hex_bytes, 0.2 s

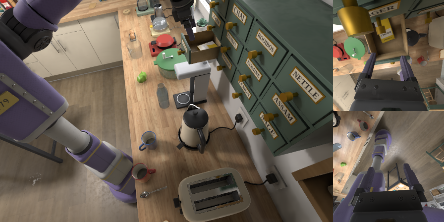R -389 249 32, 0 100 0, -54 0 -84, 68. L 58 327 536, 30 95 7, -13 11 -98, 56. Camera 886, -8 84 54, 100 10 0

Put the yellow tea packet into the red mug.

80080080080080080000081C7F78518468B46732DD
